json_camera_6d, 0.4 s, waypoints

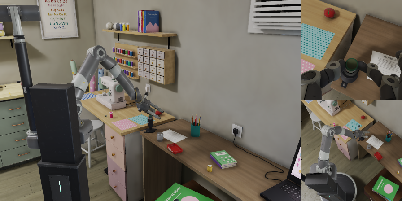R -6 96 2003, 41 51 75, 83 14 -55, 21, tips 0 -23 175, 30 101 174, 0 21 177, -30 101 174. Base. Camera 902, -1 -95 -32
{"arm": {"position": [-0.006, 0.096, 2.003], "rotation": [0.387, -0.846, 0.367, 0.826, 0.141, -0.545], "gripper": 0.021, "thumb": [0.000, -0.023, 0.175], "index": [0.030, 0.101, 0.174], "middle": [0.000, 0.021, 0.177], "ring": [-0.030, 0.101, 0.174]}, "base": [0.000, 0.000, 0.000]}

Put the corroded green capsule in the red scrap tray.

{"arm": {"position": [0.001, 0.077, 1.979], "rotation": [0.411, -0.839, 0.357, 0.809, 0.154, -0.567], "gripper": 0.006, "thumb": [0.000, 0.001, 0.164], "index": [0.030, 0.097, 0.176], "middle": [0.000, -0.017, 0.158], "ring": [-0.030, 0.107, 0.170]}, "base": [0.000, 0.000, 0.000]}
